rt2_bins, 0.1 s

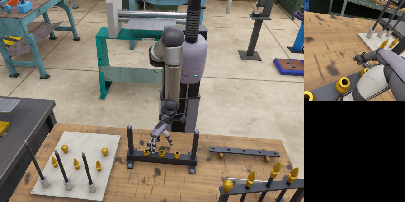R 456 -182 76, 40 16 -90, 41 -91 2, 81, tips 12 -10 103, 20 87 105, 5 90 105, -8 34 55. Base. Camera 1177 -276 906, -79 6 -61, 7 100 0

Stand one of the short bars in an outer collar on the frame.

0 129 127 131 128 126 128 0 128 132 129 128 125 129 128 126 128 128 128 128 128 128 128
